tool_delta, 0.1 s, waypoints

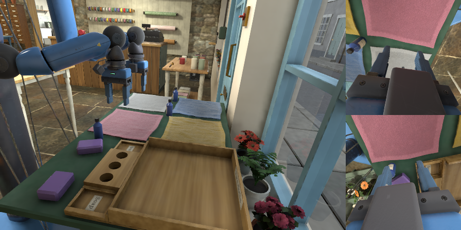R -193 268 713, 0 100 -1, 98 -1 -22, 56. L -153 267 899, 0 100 0, -98 0 21, 56. Base. Camera 1189, 2 40 91, 100 -6 0

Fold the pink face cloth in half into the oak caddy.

R500500529500500501500 L500500529500500498500 B500500500
